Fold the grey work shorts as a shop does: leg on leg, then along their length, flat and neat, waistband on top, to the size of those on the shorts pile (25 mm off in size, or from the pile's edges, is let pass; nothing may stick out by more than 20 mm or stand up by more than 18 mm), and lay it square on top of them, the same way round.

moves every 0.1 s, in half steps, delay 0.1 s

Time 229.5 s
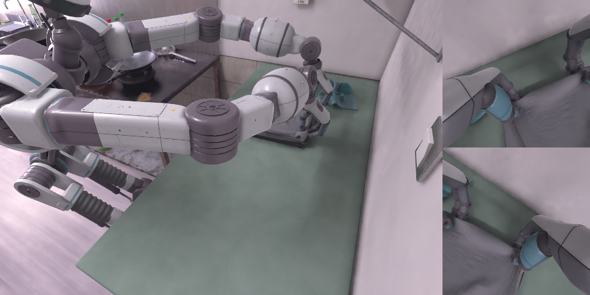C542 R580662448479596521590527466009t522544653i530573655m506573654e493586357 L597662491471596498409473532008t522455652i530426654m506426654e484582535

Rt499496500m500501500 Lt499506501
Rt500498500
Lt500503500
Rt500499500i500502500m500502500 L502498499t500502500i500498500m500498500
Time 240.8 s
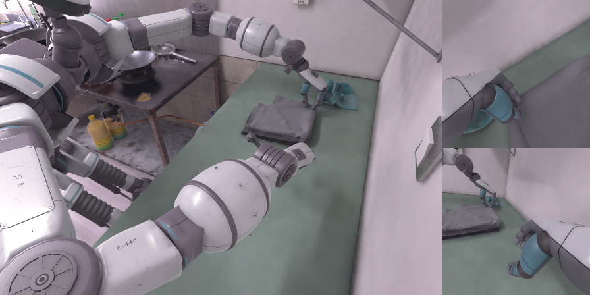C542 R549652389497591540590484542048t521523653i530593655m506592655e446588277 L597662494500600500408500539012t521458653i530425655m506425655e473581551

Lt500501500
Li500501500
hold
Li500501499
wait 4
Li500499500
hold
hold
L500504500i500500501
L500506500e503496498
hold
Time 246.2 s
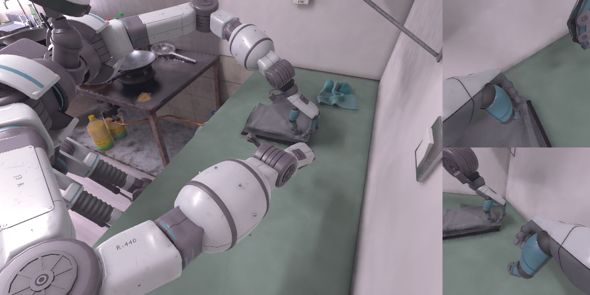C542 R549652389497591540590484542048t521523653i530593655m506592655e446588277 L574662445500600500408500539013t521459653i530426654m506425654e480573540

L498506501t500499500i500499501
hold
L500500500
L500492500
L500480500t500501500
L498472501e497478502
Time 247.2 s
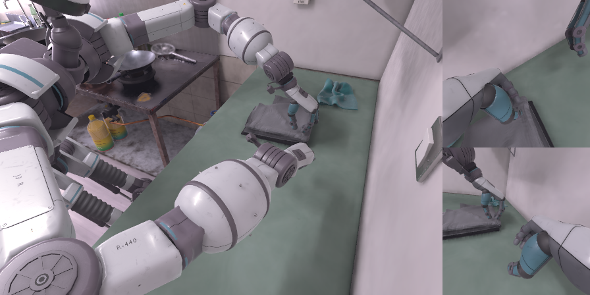C542 R549652389497591540590484542048t521523653i530593655m506592655e446588277 L571654446500600500408500539013t521459653i530425655m506425655e478569544

L457484522
L448490526e469490543
L437496528e466492545
L430496533e461490549
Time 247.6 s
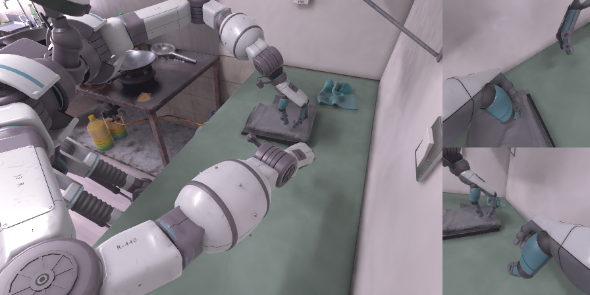C542 R549652389497591540590484542048t521523653i530593655m506592655e446589277 L561652451500600500408500539013t521459653i530426655m506425655e471567552

L426496533
L423498536
L423500536
L426498533e452502550
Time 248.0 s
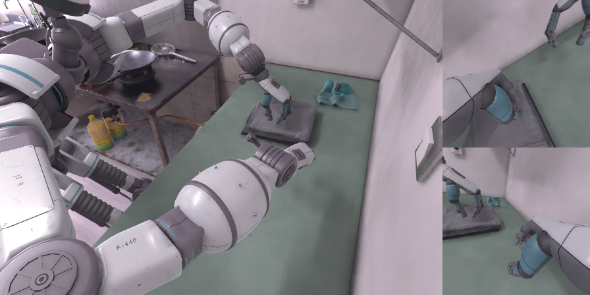C542 R549652389497591540590484542048t521523653i530593655m506592655e446588277 L547651457500600500408500539013t521459653i530426655m506425655e464567561

L431502530e456500545
L435506530e458504541
L444516524e465510534
L456524520e473512524
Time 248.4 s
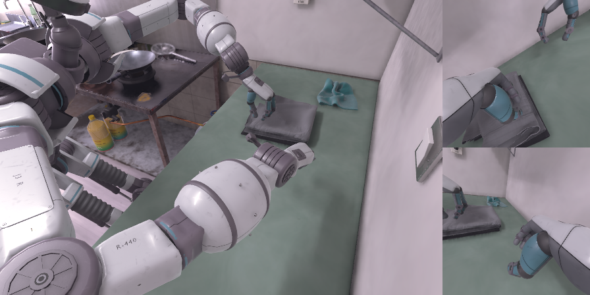C542 R549652389497591540590484542048t521523653i530593655m506592655e446588277 L532652464500600499408501539013t521459653i530426655m506425655e452568572

L473530511
L491530504
L500526500
L502522499
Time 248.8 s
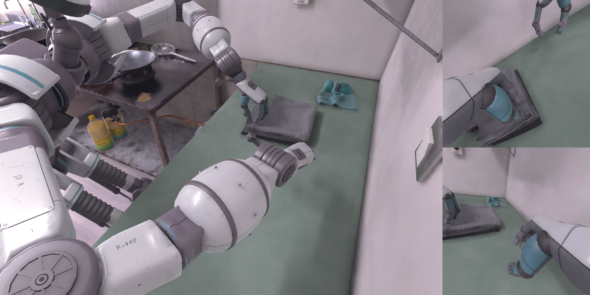C542 R549652389498591540590484542048t521523653i530593655m506592655e446588277 L528658466500600500408500539013t521459653i530426655m506425655e450570574

L500518500
L500516500
L500514500
L500510500
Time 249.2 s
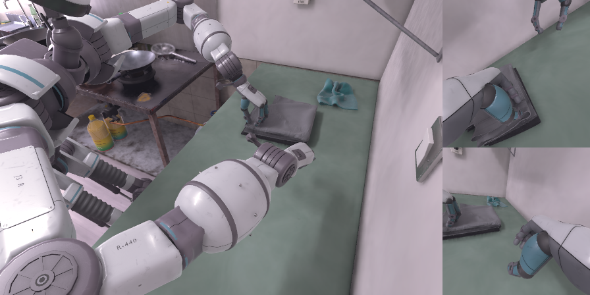C542 R549652389497591540590484542048t521523653i530593655m506592655e446588277 L528661466500600500408500539013t521459653i530426655m506425655e451573573

L500508500
L500506500
hold
hold
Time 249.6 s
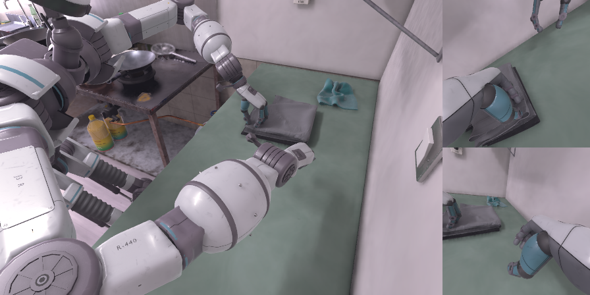C542 R549652389497591540590484542048t521523653i530593655m506592655e446588277 L528663466500600500408500539013t521459653i530426655m506425655e452574573

hold
L500494500
L500486500i500499500
L500476500m500501500e499482498
L501472502
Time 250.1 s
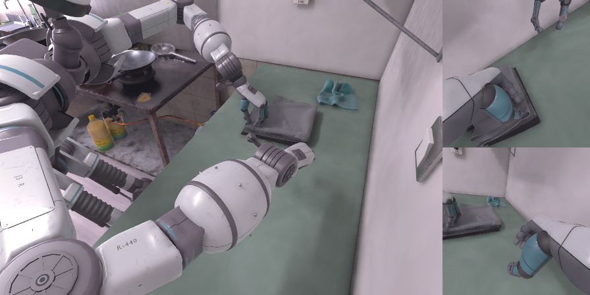C542 R549652389497591540590484542048t521523653i530593655m506592655e446588277 L528661466500600500408500539013t521459653i530426655m506425655e451573573

L504470509
L507472522
L515476533i500501500m500499500
L518482541
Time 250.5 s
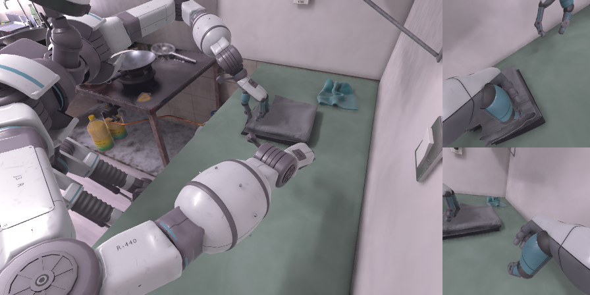C542 R549652389497591540590484542048t521523653i530593655m506592655e446588277 L530654469500600500408500539013t521459653i530425655m506426655e448569576

L524490554
Re500500500 L530494562e470494520
L531496571e471494518
L533496574
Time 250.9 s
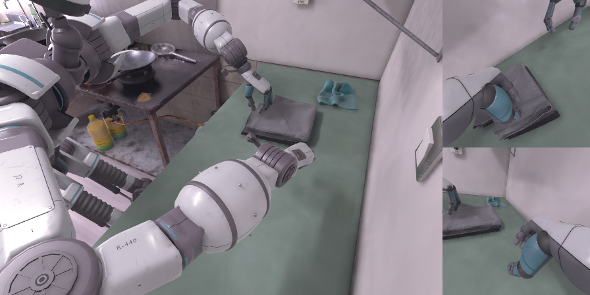C542 R549652389497591540590484542048t521523653i530593655m506592655e446588277 L535653480500600499408500539013t521459653i530426655m506425655e444569579

L532498572
L530502569
L528508563502500499500
L526516555e490506510
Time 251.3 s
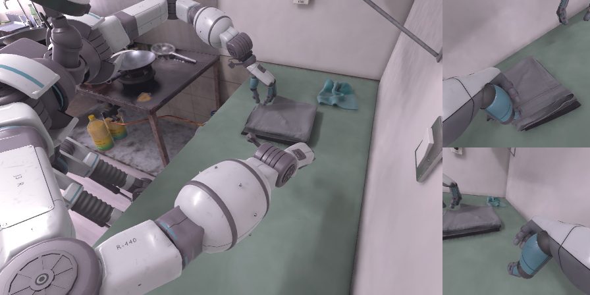C542 R549652389497591540590484542048t521523653i530593655m506592655e446588277 L541653494499600499408500539013t521459653i530426655m506425655e438570582

L516524535e498504504
L508528516e503504501
L501528504
L500522500
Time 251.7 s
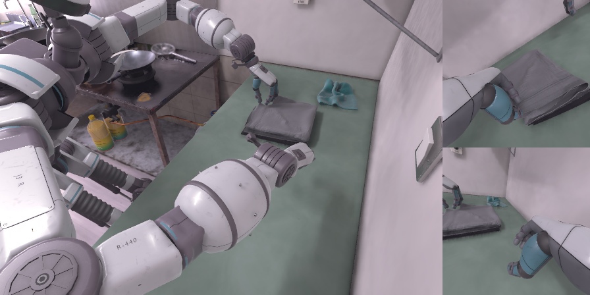C542 R549652389497591540590484542048t521523653i530593655m506592655e446588277 L544658501500600500408500539013t521459653i530426655m506425655e437571583

L499516498
L499516498
L500512500
L500510500
